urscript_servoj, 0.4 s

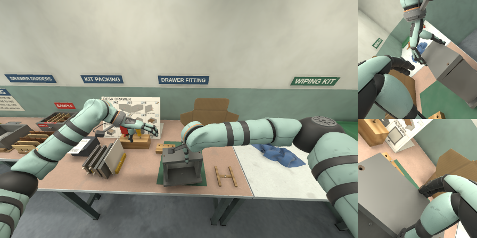R joints 90 40 -81 111 82 -92 116, 466 -13 198, -7 0 -100, 99 13 -7, 74, tips 12 -3 105, 17 83 106, 4 84 105. L joints 49 53 -25 95 130 -89 -18, 493 168 257, 4 -25 -97, -13 96 -25, 81, tips 12 18 99, 18 -97 99, 4 -97 101. Torso joints 290. Base. Camera 126 4 632, 81 3 -59, 3 -100 0
servoj([1.5638, 0.7009, -1.4200, 1.9335, 1.4367, -1.6005, 2.0162]) # right
rq_move(21) # right
set_thumb([0.012, -0.003, 0.105]) # right
set_index([0.017, 0.083, 0.106]) # right
set_middle([0.004, 0.084, 0.105]) # right
servoj([0.8631, 0.9287, -0.4276, 1.6625, 2.2723, -1.5526, -0.3110]) # left
rq_move(0) # left
set_thumb([0.012, 0.018, 0.099]) # left
set_index([0.018, -0.097, 0.099]) # left
set_middle([0.004, -0.097, 0.101]) # left
set_torso([0.290])
set_base([0.000, 0.000, 0.0000])

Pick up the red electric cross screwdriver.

servoj([1.5507, 0.7000, -1.4369, 1.9654, 1.3552, -1.6135, 2.0668]) # right
rq_move(68) # right
set_thumb([0.016, 0.048, 0.098]) # right
set_index([0.017, 0.050, 0.106]) # right
set_middle([0.003, 0.063, 0.104]) # right
servoj([0.8640, 0.9275, -0.4284, 1.6597, 2.2722, -1.5533, -0.3119]) # left
rq_move(1) # left
set_thumb([0.013, 0.019, 0.098]) # left
set_index([0.018, -0.098, 0.099]) # left
set_base([0.000, 0.000, -0.0002])
